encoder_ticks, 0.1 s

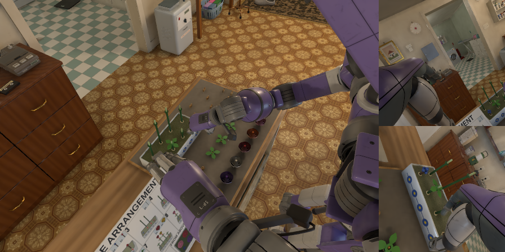R joints 57 12 -54 106 5 -93 23, 496 3 144, 16 -30 -94, 90 43 1, 32, tips 15 14 125, 15 79 125, 6 43 74, -10 40 66. L joints 104 116 -52 124 125 -52 -6, 343 350 501, 40 -27 -88, -83 29 -47, 96, tips 15 12 123, 21 -106 124, 4 -106 125, -13 -107 122. Torso joints 486. Base. Camera 223 503 909, 33 -52 -78, -88 -46 -7
2694,2183,1434,3259,2100,985,2314,32,15,14,125,15,79,125,6,43,74,-10,40,66,3227,3365,1460,3460,3473,1460,1979,96,15,12,123,21,-106,124,4,-106,125,-13,-107,122,486,0,0,2048

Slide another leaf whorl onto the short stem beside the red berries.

2617,2237,1452,3327,2058,960,2379,32,16,14,125,15,79,125,6,43,74,-10,40,65,3227,3365,1461,3461,3472,1460,1980,96,15,12,123,21,-106,124,4,-106,125,-13,-107,122,486,0,0,2048
